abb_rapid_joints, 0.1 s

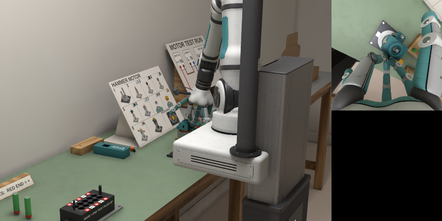R joints 48 4 140 19 30 44, 337 -248 989, 21 0 -98, -29 -95 -7, 6, tips 0 -10 147, 102 -33 138, 6 9 147, -7 9 147, -101 -33 138. Torso joints 722. Base. Camera -582 1463 1594, 50 -82 -27, -85 -52 0
MoveAbsJ [48.0,4.2,139.6,18.7,29.6,43.6], vmax, fine, tool0;
g_MoveTo 5.8;
Set_thumb [0.0,-10.0,146.8];
Set_index [102.3,-33.4,137.6];
Set_middle [6.4,8.8,146.7];
Set_ring [-7.3,9.3,146.7];
Set_little [-101.3,-33.2,137.8];
Set_torso [722.3];
Set_base [0.0,0.0,0.0];

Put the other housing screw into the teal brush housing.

MoveAbsJ [48.0,4.6,139.6,18.9,29.1,43.4], vmax, fine, tool0;
g_MoveTo 0.0;
Set_thumb [0.0,-6.6,144.4];
Set_index [102.0,-33.3,137.8];
Set_middle [4.2,6.6,145.3];
Set_ring [-5.6,7.4,145.4];
Set_little [-101.3,-33.3,137.8];
Set_base [0.0,0.1,0.0];
